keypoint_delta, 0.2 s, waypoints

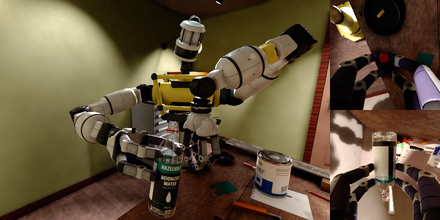R -1 229 418, 71 -2 -71, 69 23 68, 64, tips 30 -45 234, 29 45 234, -29 46 234, -29 -45 234. L 152 372 659, 1 100 0, 47 0 -88, 27, tips 29 23 234, 29 -30 233, -29 -10 233, -29 9 233. Camera 396, 0 19 98, 100 0 0

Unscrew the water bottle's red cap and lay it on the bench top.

R500500500510502510489495490t500518495i500474493m500473493r500525493 L501500500491500512505500487t500476489i500534486m500533482r500467481
